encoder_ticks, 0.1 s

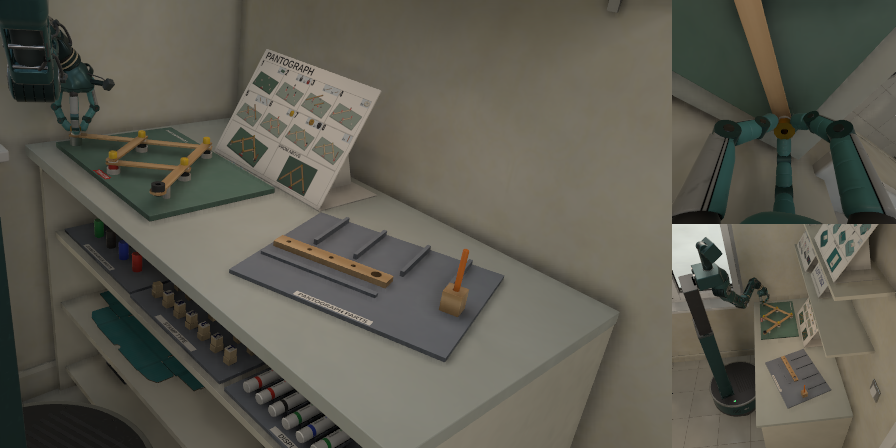R joints -47 32 74 -34 -85 -122, 471 329 841, 0 0 -100, -97 24 0, 20, tips 0 -17 152, 15 9 152, -17 10 152. Torso joints 671. Base. Camera -629 -916 1393, 82 38 -43, 47 -88 12
1514,2413,2885,1660,1084,658,20,0,-17,152,15,9,152,-17,10,152,671,0,0,2048

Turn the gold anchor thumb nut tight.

1503,2480,2764,1595,963,906,5,0,-4,146,2,1,144,0,0,143,671,0,0,2048
